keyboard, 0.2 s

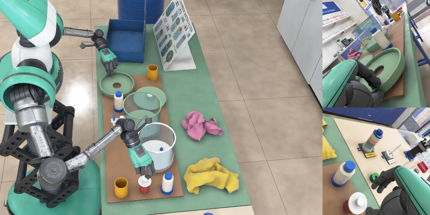R 4 1376 950, 0 100 -2, 64 -1 -76, 37, tips 15 21 124, 23 73 126, 6 72 125, -10 40 66, -21 39 60. L -203 1504 1666, 21 91 -36, -46 42 78, 0, tips 16 -38 123, 22 -53 125, 8 -53 124, -10 -41 64, -21 -40 57. Base. Camera 1536, 4 72 69, 100 -5 0

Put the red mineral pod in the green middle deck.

L> d1 r23 s2 ring 0 0 -1
